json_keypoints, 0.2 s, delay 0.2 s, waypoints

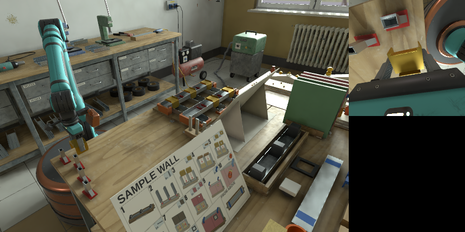R 325 -238 42, 0 0 -100, -94 34 0, 66. Base. Camera 1058 -745 664, -36 76 -53, 91 41 -4
{"arm": {"points": [324.7, -237.2, 162.4, 365.3, -252.5, 42.5, 284.4, -222.9, 42.3]}, "base": [0.0, 0.0, 0.000]}

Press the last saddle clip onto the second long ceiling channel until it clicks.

{"arm": {"points": [390.3, -165.6, 196.9, 426.0, -178.5, 76.9, 354.3, -152.1, 77.0]}, "base": [0.1, 0.2, 0.000]}
